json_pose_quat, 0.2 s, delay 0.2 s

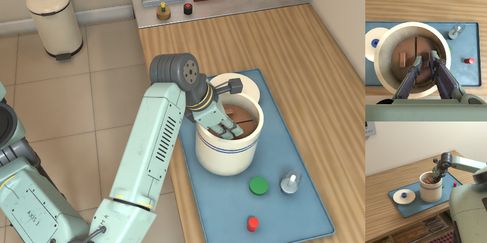R 690 184 156, 46 21 -86, 41 -91 0, 18. Camera 691 -310 853, -13 57 -81, 98 21 -1
{"arm": {"position": [0.690, 0.184, 0.156], "rotation": [0.054, -0.944, -0.203, -0.255], "gripper": 0.018}}

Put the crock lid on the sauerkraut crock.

{"arm": {"position": [0.690, 0.184, 0.168], "gripper": 0.029}}
